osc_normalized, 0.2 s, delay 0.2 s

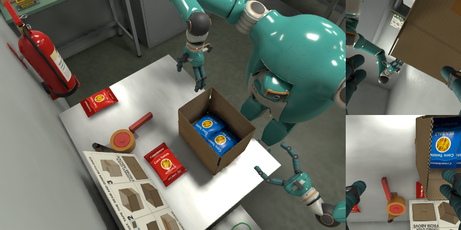R 397 -191 282, 14 0 -99, -3 100 -1, 105, tips 0 -62 146, 12 61 147, -12 60 147. L 331 217 179, 2 -100 2, 90 1 -44, 106, tips 0 62 145, 12 -61 147, -12 -61 147. Base. Camera 761 280 987, -26 -45 -86, -82 57 -4

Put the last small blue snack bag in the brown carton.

done
